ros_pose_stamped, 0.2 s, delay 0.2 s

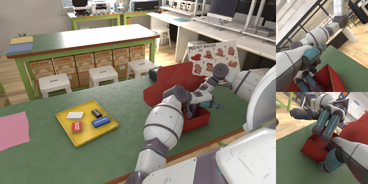R 646 -215 25, 4 9 -100, 7 99 9, 6, tips 21 45 153, 30 73 153, 6 72 154. L 582 -207 83, 10 -49 -86, 16 87 -48, 0, tips 84 -118 99, 33 -62 90, 7 -61 92. Base. Camera 54 486 685, 75 -41 -53, -48 -88 -1
right_pose: {position: {x: 0.6461, y: -0.2153, z: 0.0249}, orientation: {x: 0.034, y: 0.998, z: 0.044, w: 0.021}}
right_gripper: {position: 0.0064}
right_thumb: {thumb_x: 0.0211, thumb_y: 0.0455, thumb_z: 0.1525}
right_index: {index_x: 0.0300, index_y: 0.0730, index_z: 0.1532}
right_middle: {middle_x: 0.0057, middle_y: 0.0717, middle_z: 0.1544}
left_pose: {position: {x: 0.5817, y: -0.2074, z: 0.0826}, orientation: {x: 0.064, y: 0.963, z: -0.252, w: 0.069}}
left_gripper: {position: 0.0000}
left_thumb: {thumb_x: 0.0839, thumb_y: -0.1179, thumb_z: 0.0988}
left_index: {index_x: 0.0325, index_y: -0.0616, index_z: 0.0896}
left_middle: {middle_x: 0.0070, middle_y: -0.0612, middle_z: 0.0923}
base: {forward: 0.0000, left: 0.0000, turn_left: 0.000}

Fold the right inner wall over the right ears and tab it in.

right_pose: {position: {x: 0.6451, y: -0.2143, z: 0.0249}, orientation: {x: 0.038, y: 0.998, z: 0.040, w: 0.021}}
right_gripper: {position: 0.0046}
right_thumb: {thumb_x: 0.0211, thumb_y: 0.0446, thumb_z: 0.1524}
right_index: {index_x: 0.0300, index_y: 0.0716, index_z: 0.1535}
right_middle: {middle_x: 0.0056, middle_y: 0.0703, middle_z: 0.1545}
left_pose: {position: {x: 0.5817, y: -0.2074, z: 0.0828}, orientation: {x: 0.065, y: 0.963, z: -0.252, w: 0.069}}
left_gripper: {position: 0.0001}
left_thumb: {thumb_x: 0.0838, thumb_y: -0.1179, thumb_z: 0.0988}
left_index: {index_x: 0.0325, index_y: -0.0617, index_z: 0.0896}
left_middle: {middle_x: 0.0074, middle_y: -0.0611, middle_z: 0.0923}
base: {forward: 0.0001, left: 0.0000, turn_left: 0.000}
